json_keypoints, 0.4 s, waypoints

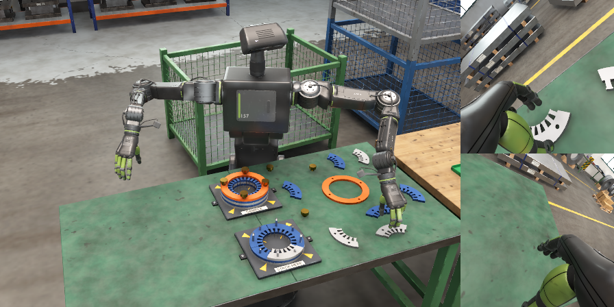R 333 -482 169, 0 1 -100, 99 -17 0, 96, tips 15 -12 123, 21 106 124, 4 106 125, -13 107 122, -28 104 102. L 451 512 65, 2 1 -100, -93 -36 -2, 59, tips 15 -10 124, 24 -83 126, 7 -84 126, -10 -40 66, -21 -39 59. Base. Camera 1861 49 1217, -84 -8 -53, -8 100 -1
{"right": {"points": [332.8, -483.2, 289.4, 275.7, -472.6, 169.4, 390.0, -492.4, 169.4], "thumb": [15.0, -12.1, 123.1], "index": [21.1, 105.6, 124.2], "middle": [4.0, 106.3, 125.3], "ring": [-12.5, 106.7, 121.6], "little": [-28.1, 104.4, 102.2]}, "left": {"points": [448.8, 510.4, 185.3, 413.9, 497.8, 64.5, 487.4, 526.0, 66.0], "thumb": [15.1, -9.9, 124.5], "index": [24.0, -83.3, 125.5], "middle": [6.7, -84.0, 125.8], "ring": [-9.7, -40.3, 66.3], "little": [-21.3, -39.0, 59.4]}, "base": [0.0, 0.0, 0.000]}

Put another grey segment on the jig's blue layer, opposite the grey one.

{"right": {"points": [333.0, -483.1, 289.4, 275.8, -472.4, 169.5, 390.1, -492.2, 169.4]}, "left": {"points": [439.2, 530.5, 164.4, 403.6, 518.7, 43.8, 477.2, 546.3, 45.0], "thumb": [15.1, -10.0, 124.5], "index": [24.0, -83.9, 125.5], "middle": [6.7, -83.9, 125.8], "ring": [-9.7, -40.0, 65.8], "little": [-20.7, -38.8, 58.6]}, "base": [0.1, -0.1, 0.000]}
